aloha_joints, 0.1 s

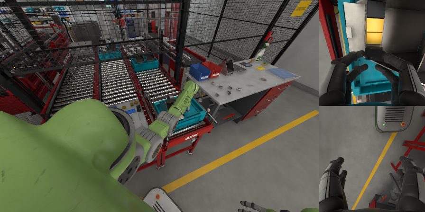R joints 19 -38 63 92 108 162 -2, 354 -292 171, 0 0 -100, 0 100 0, 126, tips 18 -74 147, 18 74 147, -18 74 147, -18 -74 147. L joints 10 40 19 42 131 121 13, 665 330 177, 5 14 -99, 42 90 15, 31, tips 19 24 146, 18 -24 146, -18 -16 144, -18 16 144. Torso joints 796. Base. Head 43 46. Camera 93 55 844, 51 48 -72, 68 -73 0
[0.168, 0.699, 0.340, 0.741, 2.291, 2.103, 0.225, 0.25, 0.019, 0.024, 0.146, 0.018, -0.024, 0.146, -0.018, -0.016, 0.144, -0.018, 0.016, 0.144, 0.336, -0.665, 1.107, 1.611, 1.877, 2.829, -0.031, 1.00, 0.018, -0.074, 0.147, 0.018, 0.074, 0.147, -0.018, 0.074, 0.147, -0.018, -0.074, 0.147, 0.796, 0.000, 0.000, 0.000, 0.750, 0.799]

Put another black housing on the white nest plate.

[0.169, 0.703, 0.316, 0.738, 2.311, 2.070, 0.246, 0.13, 0.019, 0.020, 0.145, 0.018, -0.017, 0.144, -0.018, -0.016, 0.144, -0.018, 0.015, 0.144, 0.336, -0.665, 1.107, 1.611, 1.877, 2.829, -0.031, 1.00, 0.018, -0.074, 0.147, 0.018, 0.074, 0.147, -0.018, 0.074, 0.147, -0.018, -0.074, 0.147, 0.796, 0.000, 0.000, 0.000, 0.750, 0.799]
